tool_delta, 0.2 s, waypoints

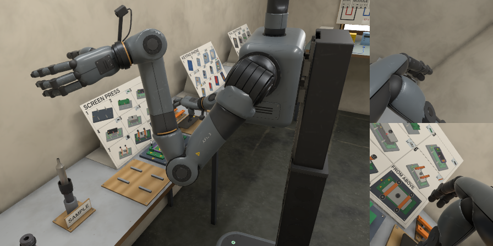R -35 647 1268, -36 83 43, -76 -52 38, 81, tips 17 -2 124, 28 95 125, 6 96 125, -13 40 67. L -300 198 646, -94 17 31, 28 -16 95, 96, tips 17 13 122, 29 -106 123, 6 -107 125, -18 -107 121. Base. Camera 1545, -1 48 88, 100 3 0

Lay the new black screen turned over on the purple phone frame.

R466495521523508500501t500500500i500500500m500500500r500500499 L500499500500500500500 B500500500
